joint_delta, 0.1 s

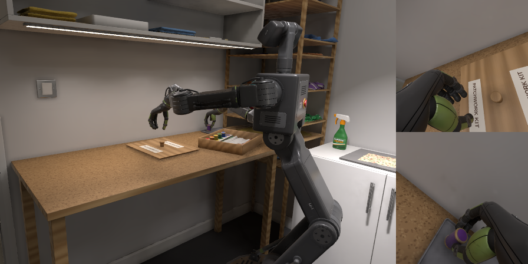R joints 37 34 3 64 27 -59 -2, 627 -510 54, 17 -5 -98, 95 -26 18, 23, tips 15 28 124, 24 66 125, 7 66 125, -10 41 57, -22 42 51. L joints 80 17 -79 73 46 -76 62, 640 57 136, 0 0 -100, -100 -8 0, 31, tips 15 -24 124, 21 -70 125, 4 -70 126, -13 -70 122, -27 -72 109. Torso joints 464. Base. Camera -270 1279 453, 47 -85 -22, -87 -49 3

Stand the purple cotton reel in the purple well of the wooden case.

R516512500532501453510485t501514496i499493499m500494498r500501499l500500499 Lt500500500i500500500m500500500r500500500l500500500 B500500500
